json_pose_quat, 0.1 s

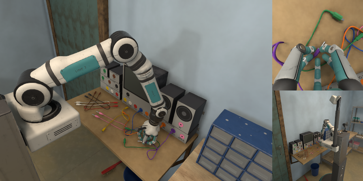R 505 -208 27, -12 17 -98, 94 32 -7, 29, tips 0 -23 147, 21 -7 147, 13 18 147, -13 18 147, -22 -7 147. Base. Camera -96 -623 853, 63 55 -55, 69 -72 7
{"arm": {"position": [0.505, -0.208, 0.027], "rotation": [0.100, -0.582, -0.807, -0.031], "gripper": 0.029, "thumb": [0.000, -0.023, 0.147], "index": [0.021, -0.007, 0.147], "middle": [0.013, 0.018, 0.147], "ring": [-0.013, 0.018, 0.147], "little": [-0.022, -0.007, 0.147]}, "base": [0.000, 0.000, 0.000]}

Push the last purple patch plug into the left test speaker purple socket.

{"arm": {"position": [0.505, -0.208, 0.019], "gripper": 0.028, "index": [0.021, -0.006, 0.147], "little": [-0.021, -0.007, 0.147]}}
